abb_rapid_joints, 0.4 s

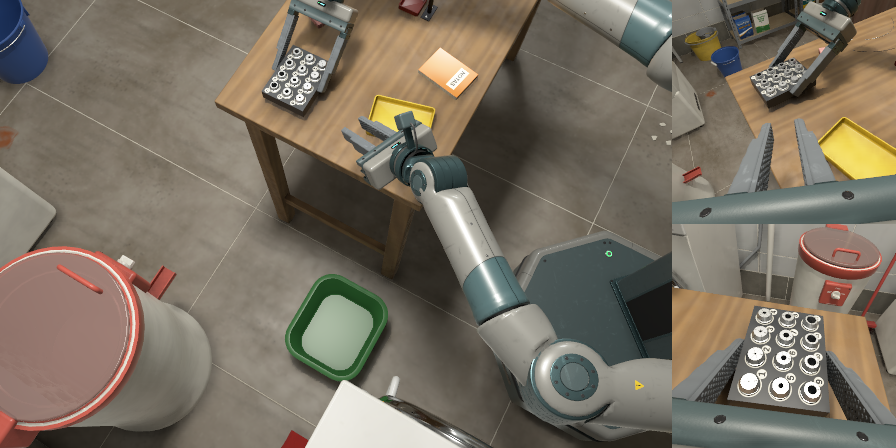R joints 66 69 -74 47 142 -66 94, 677 -647 33, 55 56 -62, 71 -70 0, 100. L joints 87 -17 -94 68 -115 35 -151, 611 -445 124, 29 -75 -59, -93 -36 1, 28. Torso joints 638. Camera 761 63 1136, -6 -32 -95, -96 26 -3
T_ROB_R: MoveAbsJ [65.6,69.0,-74.5,47.1,141.8,-66.1,94.2], vmax, fine, tool0;
T_ROB_R: g_MoveTo 100.0;
T_ROB_L: MoveAbsJ [86.8,-16.6,-94.4,68.3,-114.9,34.9,-150.6], vmax, fine, tool0;
T_ROB_L: g_MoveTo 27.9;
Set_torso [637.6];

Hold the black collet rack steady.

T_ROB_R: MoveAbsJ [66.6,71.9,-74.1,53.6,140.8,-64.7,97.1], vmax, fine, tool0;
T_ROB_R: g_MoveTo 88.6;
T_ROB_L: MoveAbsJ [86.6,-17.5,-94.5,66.7,-113.2,33.9,-153.2], vmax, fine, tool0;
